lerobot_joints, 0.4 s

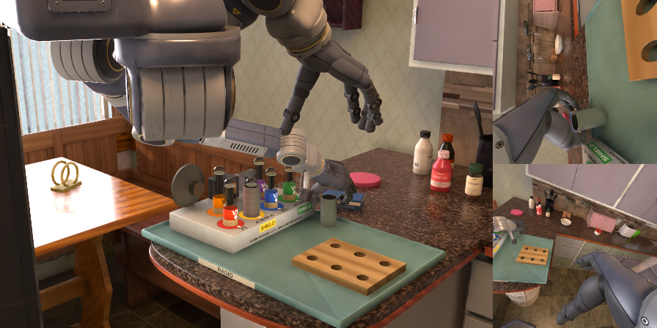R joints -75 94 45 140 -86 -109 -51, 324 -124 413, 3 26 -96, 100 -4 2, 96, tips 15 -12 123, 21 106 124, 4 106 125, -13 107 122, -28 104 102. L joints 43 55 -85 57 12 -37 6, 676 351 80, 26 59 -77, -91 42 1, 49, tips 15 -14 125, 23 -79 126, 6 -78 126, -10 -40 66, -22 -40 59. Torso joints 781. Base. Camera -134 -797 603, 43 85 -30, 89 -45 0
{"right_j1.pos": -74.6, "right_j2.pos": 93.6, "right_j3.pos": 45.1, "right_j4.pos": 139.7, "right_j5.pos": -85.7, "right_j6.pos": -109.4, "right_j7.pos": -51.2, "right_grip.pos": 100, "right_thumb_x.pos": 14.9, "right_thumb_y.pos": -12.1, "right_thumb_z.pos": 123.1, "right_index_x.pos": 21.1, "right_index_y.pos": 105.7, "right_index_z.pos": 124.2, "right_middle_x.pos": 3.9, "right_middle_y.pos": 106.3, "right_middle_z.pos": 125.3, "right_ring_x.pos": -12.5, "right_ring_y.pos": 106.7, "right_ring_z.pos": 121.6, "right_little_x.pos": -28.2, "right_little_y.pos": 104.4, "right_little_z.pos": 102.2, "left_j1.pos": 42.6, "left_j2.pos": 54.7, "left_j3.pos": -85.1, "left_j4.pos": 57.0, "left_j5.pos": 11.8, "left_j6.pos": -37.2, "left_j7.pos": 6.2, "left_grip.pos": 51, "left_thumb_x.pos": 15.0, "left_thumb_y.pos": -14.4, "left_thumb_z.pos": 124.6, "left_index_x.pos": 23.4, "left_index_y.pos": -78.7, "left_index_z.pos": 125.6, "left_middle_x.pos": 5.9, "left_middle_y.pos": -78.0, "left_middle_z.pos": 125.6, "left_ring_x.pos": -10.2, "left_ring_y.pos": -40.0, "left_ring_z.pos": 66.1, "left_little_x.pos": -21.7, "left_little_y.pos": -39.6, "left_little_z.pos": 59.5, "t1.pos": 781.3, "forward.pos": 0.0, "left.pos": 0.0, "turn_left.pos": 0.0}

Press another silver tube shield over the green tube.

{"right_j1.pos": -74.7, "right_j2.pos": 93.6, "right_j3.pos": 45.0, "right_j4.pos": 139.7, "right_j5.pos": -85.7, "right_j6.pos": -109.4, "right_j7.pos": -51.2, "right_grip.pos": 100, "right_thumb_x.pos": 14.9, "right_thumb_y.pos": -12.0, "right_thumb_z.pos": 123.1, "right_index_x.pos": 21.1, "right_index_y.pos": 105.6, "right_index_z.pos": 124.3, "right_middle_x.pos": 3.9, "right_middle_y.pos": 106.3, "right_middle_z.pos": 125.3, "right_ring_x.pos": -12.6, "right_ring_y.pos": 106.7, "right_ring_z.pos": 121.6, "right_little_x.pos": -28.2, "right_little_y.pos": 104.3, "right_little_z.pos": 102.2, "left_j1.pos": 42.6, "left_j2.pos": 53.8, "left_j3.pos": -84.9, "left_j4.pos": 56.3, "left_j5.pos": 10.2, "left_j6.pos": -36.1, "left_j7.pos": 7.0, "left_grip.pos": 37, "left_thumb_x.pos": 15.0, "left_thumb_y.pos": -19.8, "left_thumb_z.pos": 124.6, "left_index_x.pos": 23.3, "left_index_y.pos": -70.0, "left_index_z.pos": 125.6, "left_middle_x.pos": 5.9, "left_middle_y.pos": -70.6, "left_middle_z.pos": 125.6, "left_ring_x.pos": -10.3, "left_ring_y.pos": -39.9, "left_ring_z.pos": 66.1, "left_little_x.pos": -21.5, "left_little_y.pos": -39.6, "left_little_z.pos": 59.5, "t1.pos": 781.3, "forward.pos": 0.1, "left.pos": 0.0, "turn_left.pos": 0.0}
